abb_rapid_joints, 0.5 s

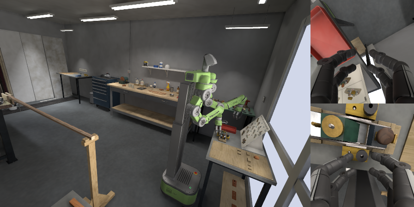R joints -62 -31 62 77 122 135 -92, 274 88 47, 14 -3 -99, 19 -98 6, 35, tips 18 -25 146, 18 26 146, -18 22 146, -18 -22 146. L joints 38 1 58 58 108 162 -53, 441 475 135, 0 0 -100, 54 84 0, 26, tips 18 21 146, 18 -21 147, -18 -21 147, -18 21 147. Torso joints 802. Base. Camera 278 -1432 766, -44 84 -32, 87 49 8
T_ROB_R: MoveAbsJ [-61.7,-31.2,62.4,77.4,121.7,134.6,-92.1], vmax, fine, tool0;
T_ROB_R: g_MoveTo 34.6;
T_ROB_R: Set_thumb [18.4,-25.0,146.3];
T_ROB_R: Set_index [18.4,25.5,146.3];
T_ROB_R: Set_middle [-18.4,22.1,146.2];
T_ROB_R: Set_ring [-18.4,-21.6,146.3];
T_ROB_L: MoveAbsJ [37.6,1.3,58.1,57.9,107.9,161.7,-52.7], vmax, fine, tool0;
T_ROB_L: g_MoveTo 25.6;
T_ROB_L: Set_thumb [18.4,21.0,146.3];
T_ROB_L: Set_index [18.4,-20.6,146.7];
T_ROB_L: Set_middle [-18.4,-20.6,146.7];
T_ROB_L: Set_ring [-18.4,20.6,146.7];
Set_torso [801.8];
Set_base [0.0,0.0,0.0];

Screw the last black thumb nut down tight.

T_ROB_R: MoveAbsJ [-63.2,-34.9,71.8,67.8,117.9,133.0,-129.8], vmax, fine, tool0;
T_ROB_R: g_MoveTo 29.0;
T_ROB_R: Set_thumb [18.2,-23.2,146.8];
T_ROB_R: Set_index [18.4,22.7,146.5];
T_ROB_R: Set_middle [-18.4,22.7,146.2];
T_ROB_R: Set_ring [-18.4,-22.3,146.2];
T_ROB_L: g_MoveTo 25.5;
T_ROB_L: Set_thumb [18.4,21.1,146.3];
T_ROB_L: Set_index [18.4,-21.0,146.8];
T_ROB_L: Set_middle [-18.4,-21.0,146.8];
T_ROB_L: Set_ring [-18.4,20.9,146.8];
Set_base [-0.2,0.0,0.0];
